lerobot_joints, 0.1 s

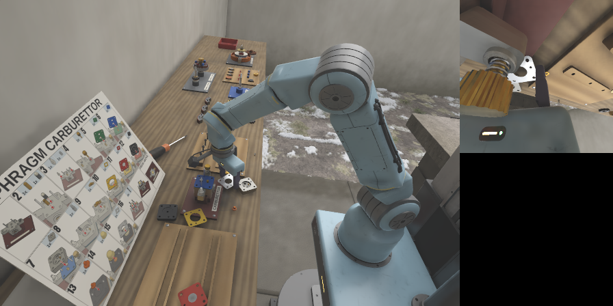R joints -18 32 -38 110 4 59 89, 505 -85 22, -10 -4 -99, 71 -70 -4, 56. Torso joints 432. Camera 450 539 579, 5 -80 -60, -99 -13 8
{"j1.pos": -18.1, "j2.pos": 32.5, "j3.pos": -37.6, "j4.pos": 109.7, "j5.pos": 4.3, "j6.pos": 59.0, "j7.pos": 89.0, "grip.pos": 78, "t1.pos": 431.7}

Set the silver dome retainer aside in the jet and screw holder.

{"j1.pos": -17.6, "j2.pos": 32.5, "j3.pos": -37.3, "j4.pos": 109.5, "j5.pos": 4.4, "j6.pos": 59.5, "j7.pos": 88.5, "grip.pos": 65, "t1.pos": 431.7}
